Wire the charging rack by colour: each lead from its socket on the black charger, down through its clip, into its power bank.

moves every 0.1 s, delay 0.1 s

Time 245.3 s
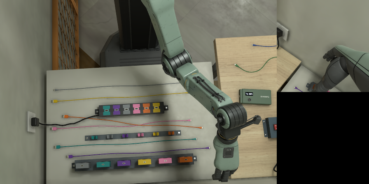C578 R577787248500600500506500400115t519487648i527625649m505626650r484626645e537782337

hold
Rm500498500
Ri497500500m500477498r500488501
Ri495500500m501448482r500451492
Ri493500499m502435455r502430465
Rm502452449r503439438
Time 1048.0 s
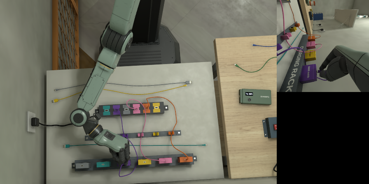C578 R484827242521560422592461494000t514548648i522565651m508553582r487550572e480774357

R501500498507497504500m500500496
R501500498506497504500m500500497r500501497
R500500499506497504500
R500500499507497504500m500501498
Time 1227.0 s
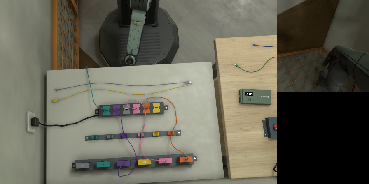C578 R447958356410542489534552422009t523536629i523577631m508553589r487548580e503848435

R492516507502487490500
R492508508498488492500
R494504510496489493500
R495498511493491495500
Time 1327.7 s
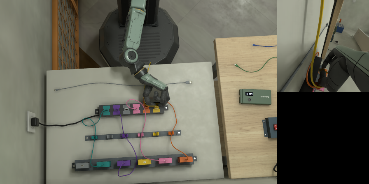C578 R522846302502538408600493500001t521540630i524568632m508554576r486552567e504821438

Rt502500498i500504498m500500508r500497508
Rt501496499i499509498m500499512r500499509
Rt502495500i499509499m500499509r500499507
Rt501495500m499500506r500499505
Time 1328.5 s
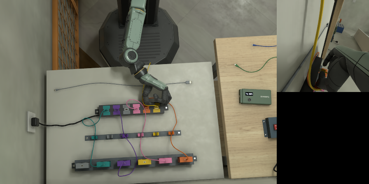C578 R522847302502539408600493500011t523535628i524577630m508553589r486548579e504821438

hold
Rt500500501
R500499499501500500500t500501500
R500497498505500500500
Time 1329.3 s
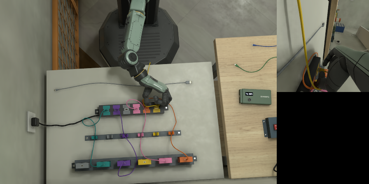C578 R522845301504556418600494500010t523535628i524577630m508552590r486548579e502820427

R499494496526495499500
R499494496527494499500
R500494495526495499500t498501500
R500495496521496499500
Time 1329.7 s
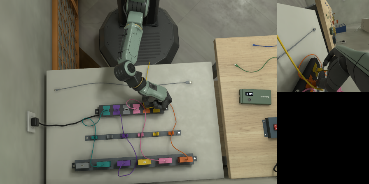C578 R522844301509583446600491504010t524536629i524577630m508552590r486548579e499816406

R500496497514496499500
R500497498507498500500t496501500
R500498498502499500500
Rt495500500
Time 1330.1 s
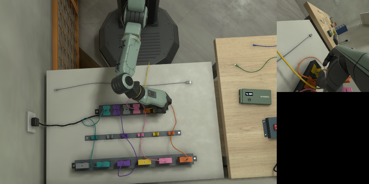C578 R522843301512592462599489505009t523537629i524577630m508553590r486548579e497813399

hold
R501501499
hold
hold
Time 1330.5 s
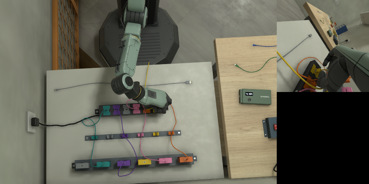C578 R522843301512592462599489505009t522536629i524577630m508552590r486548579e497813399

R500501498t500503500i500497500
R500502497t500504500i500495500
R499503496t500504500
Ri501495500
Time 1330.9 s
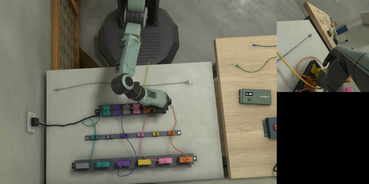C578 R522843300512592462599490505006t523538629i524574630m508552590r486548579e497813398

Ri500495500
R501502498i500495500
Rt499503499i500495500
Rt499504500i501495500
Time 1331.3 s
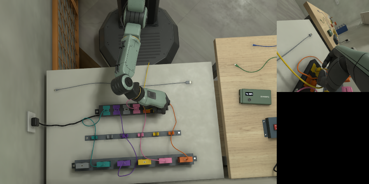C578 R521843300511592462599490505001t523540629i524568631m508552590r486548579e497813398

Rt499504500i501495500
Rt499505500i501495500
Rt499500499i501495499
Ri500495499
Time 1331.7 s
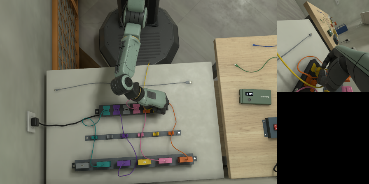C578 R521843300511592461599490505000t524542630i525563631m508553590r486548579e497813398

Rt499505498i500497498m500500499
Ri500497498m500500498r500500498
R501502499t499507498m500500497r500501497
R502503499m500500497
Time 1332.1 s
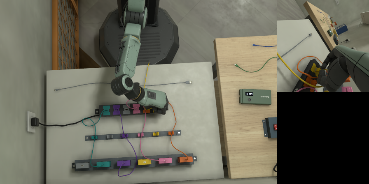C578 R521843300511592462599490505000t524542629i525561630m508553588r486548578e497813398

R503504499m500500497r500500498
R503506499500499499500
R502507499500499497500r500500499
R502509499500499496500
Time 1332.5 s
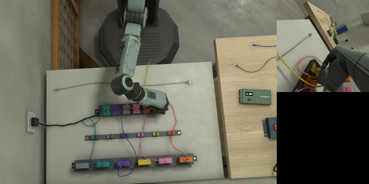C578 R522843300512591461599489505000t524543628i525561630m508553585r486549576e497813398

R502511499501499495500
R502513500501500495500
R502514500501500495500t500505499i501496499m500500499r500500499
R502515500501499495500t500506499i501496499
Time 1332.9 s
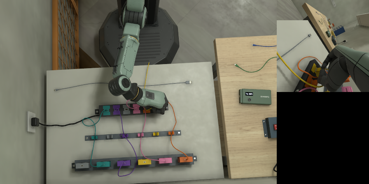C578 R522844300518590461598483505000t522543628i525561629m508553585r486549575e496813398

Rt501506498i501495498m500500498
Rt501507498r500500499
R503516499t501507497i501494497m500500498r500501498
Rt501508497
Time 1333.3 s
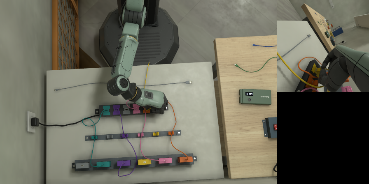C578 R522844300519590461598481505000t522544628i526562629m508553583r486549574e496813398

hold
Rt502509497i501492497m500500498r500500499
R505516499
R506516498
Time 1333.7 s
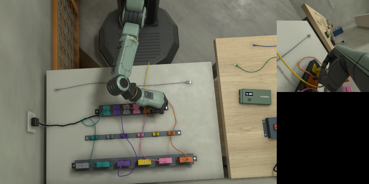C578 R522844300519590461598481505000t522544628i526561629m508553581r486550572e496813398

R506516498t502511496i501491496m500500498r500500498
R506517498
Rt502512495i502490495m500500498r500501498
hold
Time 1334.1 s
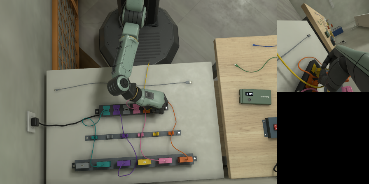C578 R522844300519590461598482505000t522544628i526561629m508553579r486550570e496813398

Rt502513495m500500499r500501499
Rt502514494i502489494m500500499
hold
R506516498501499497500t503515493i503488493m500501498r500500499
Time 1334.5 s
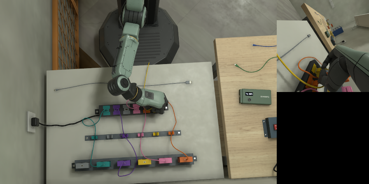C578 R522844300519590461598482505000t522544628i526561629m508553578r486551569e496813398

R507517498501499496500
R507517498501498495500
R508517498501498495500
R508518497501499495500m500500499r500501499
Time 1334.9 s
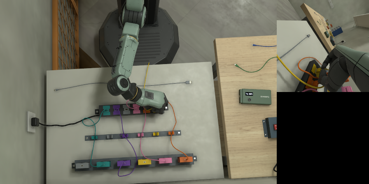C578 R522844300520590461598480505000t521543628i526561629m508554576r486551569e496813398

hold
R508518498
hold
hold
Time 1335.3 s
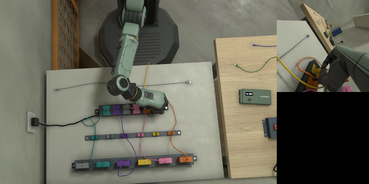C578 R522844300521590461598479504000t521543628i526560629m508554576r486552568e496813398

R507516498t503515494i502489494m500500501
R505513498t502508496i501498497m500500502r500498504
R504510498t501498500i498510500m500499508r500499506
R503507498t501493501i498516501m500497511r500497510
R502504498t501491502i497516502m500498510r500498508
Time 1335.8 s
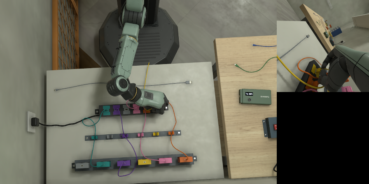C578 R523844300522590462598478505000t521541627i525569629m508552583r486550574e496813398

R500503498t502493502i499509502m500500506
R500504498t501494501i499502500r500500502
R499505498t501495501m500501502r500500501
R499504499500499501500i500499500
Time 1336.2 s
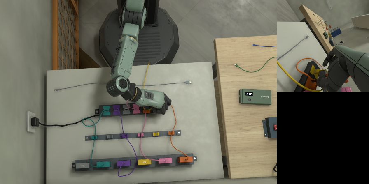C578 R523843300523590462597478505009t523537628i523577630m508552589r486549579e496813398

R500503500499499505500t500495502
R501502501499499508500
R500501501500499508500
R500501501
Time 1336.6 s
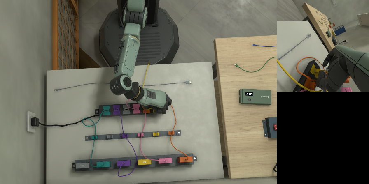C578 R522842301512592462599489505010t523535629i523577631m508553590r486548580e497813398

Rt499497501
Rt499498501
hold
Rt499499500
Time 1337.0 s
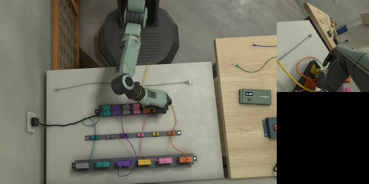C578 R522842301512592462599489506011t523534630i523577631m508553590r486548580e497813398

Rt499498500
R499502499t499503499i500496500
R499503498t500504500i501495500
R498504497i501495500
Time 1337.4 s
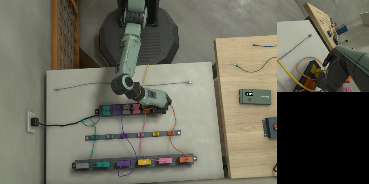C578 R522843300512592462599489506007t523537629i524573631m508553590r486548580e497813398

R498504497t500503500i501495500
R499503497t499503500i500495500
Ri500495500
Rt499503500i501495500
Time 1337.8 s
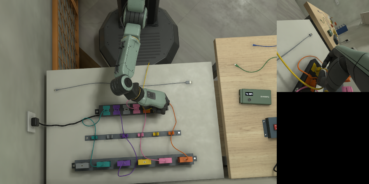C578 R521843300512592462599490505001t523540629i524568631m508553590r486548580e497813398

Rt499504500i501495500
Rt499505500i501495500
Rt499505500i500495499
Rt499501499i500499499
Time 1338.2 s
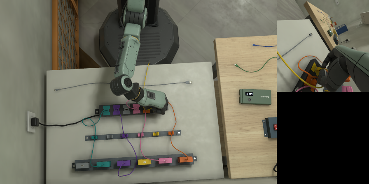C578 R521843300512592462599490505000t523542630i525563631m508553590r486548580e497813398

Rt500505497i501495497m500500498r500500499
Rt499505497m500500497r500500498
Rm500500496r500500497
hold
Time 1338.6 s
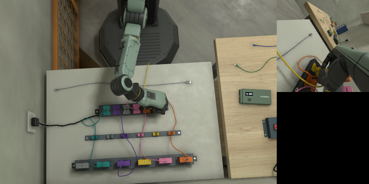C578 R521843300512592462599490505000t523543628i526562630m508553587r486548578e497813398

R501503499t499505498m500500498r500501498
R502504499t499506498i500495498m500500498r500501498
R502505499i501495497m500500498r500501498
R502507499t500505498i501496498m500500498r500500498
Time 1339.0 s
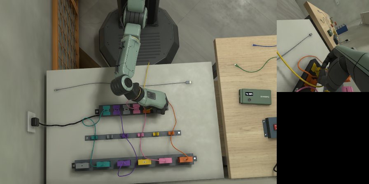C578 R521844300512592461599490505000t523543628i526562630m508553584r486550575e497813398

R502508499500499498500m500500499
R502510500500499496500
R501512500501500494500t499506498i500495498
R501514500501500494500m500500499
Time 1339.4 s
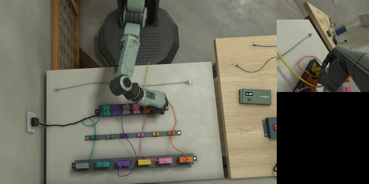C578 R522844300516591461599485505000t523543628i526561629m508553583r486549574e497813398

R501515500501499495500t500507498i501494498r500500499
R501516500501499496500i501494498m500500499
Rt501508497i501493497m500500499
R502516499502499498500r500501499
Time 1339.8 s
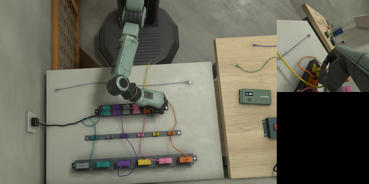C578 R521844300520590461598481505000t521544627i525562629m508553582r486549573e496813398

Rt502508497i502492497m500500498
Rt502509497r500501498
Ri501491496m500500498
R503517500t502510496i500490495
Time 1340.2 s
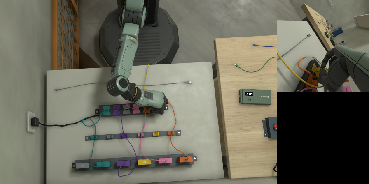C578 R522844300520590461598481505000t521544627i527561629m508553580r486550571e496813398

R504517499m500500499r500500499
R505517498501499498500t503511495m500500499r500500499
R505517497i502489495m500501498
Rt503512495r500501499
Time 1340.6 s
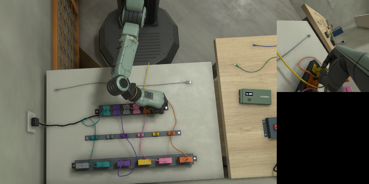C578 R522844300520590461598481505000t521544627i526561629m508553579r486550570e496813398

hold
Rt503514494i502488494m500500499r500501498
hold
R505517498
R506518497
R507518497
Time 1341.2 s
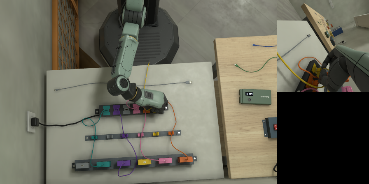C578 R522844300520590461598481505000t521544627i526561629m508554577r486552568e496813398

R508518497m500500499r500500499
R508519497
hold
hold
R506516497501499497500i502489494
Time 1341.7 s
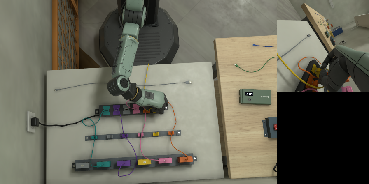C578 R522844300519590461598481505000t521543627i526560628m508554576r486552567e496813398

R505514498t503508497i501497498m500499504r500499504
R503511498t502499500i499509501m500498509r500499507
R502508499t501493502i497516502m499500509r500497510
R501505499t502491502i498517502m499500508r500497508
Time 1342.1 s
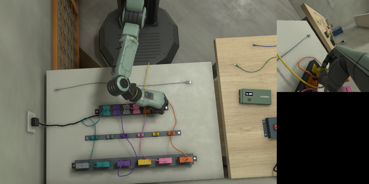C578 R522844300520590462598481505000t521542627i525568629m508552584r486550574e496813398

R500503499t502492502i498510501m500501507r500499506
Rt502493502i499503500m500500503r500500503
R499505499t502494502m500500502
R499504499500499500500t502495502i500499500
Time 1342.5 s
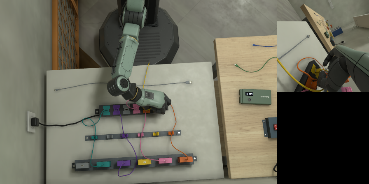C578 R522843300520590462598480505009t522536628i523577630m508553589r486548580e496813398

R500504499500499502500
R501503500500500503500
R500501500500500504500
R501501501500499504500
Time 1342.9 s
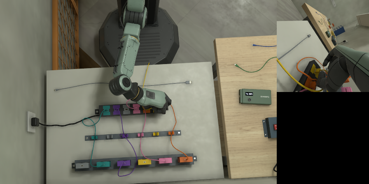C578 R522843300513591461599488505010t523536629i523577630m508552590r486548580e497813398

R501501501500499503500t501496501
hold
Rt500497501
R499501500
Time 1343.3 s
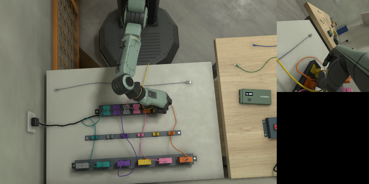C578 R522843301512592461599490506011t523535629i523577630m508552590r486548580e497813398

Rt499498500
hold
Rt499499500i500498500
R499502499t499503500i500495500
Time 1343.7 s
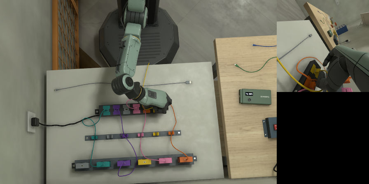C578 R522843301512592462599490506010t523535629i523577630m508552590r486548580e497813398

R498503498t499503500
R497503497t499504500i500495500
R498502497i501495500
Rt500502500i501495500
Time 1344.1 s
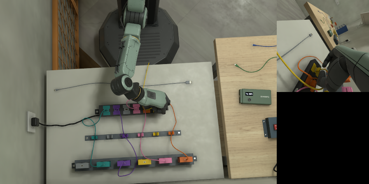C578 R521843300512592462599490506002t523540629i524570631m508552590r486548580e497813398

R500502498t499502500i500495500
Rt499503500i500495500
Rt499504500i500495500
Rt499504500i501495499
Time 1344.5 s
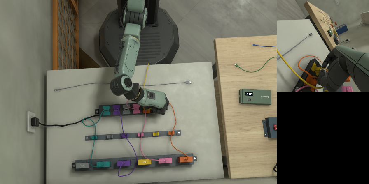C578 R521843300511592462599490505000t523542629i525565631m508552590r486548580e497813398

Rt499505500i501495499
Rt499505500i500498500
Rt499503499i500497499
Rt500505498i501496498m500500498r500500498
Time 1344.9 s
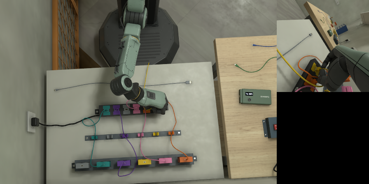C578 R521843300512592461599490505000t523544630i525563631m508552590r486548580e497813397

Ri501495497m500500497r500500497
R501503499t500504498m500500496r500500497
R502504499r500500498
R502504500m500500498
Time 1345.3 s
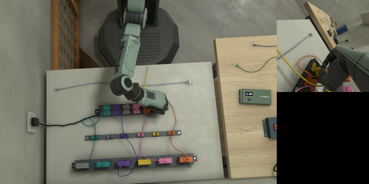C578 R521843300512592461599490506000t523544629i525562630m508553586r486548577e497813397

R502505500r500501499
R502507500500500499500
R502509500500500497500
R502510500501499496500
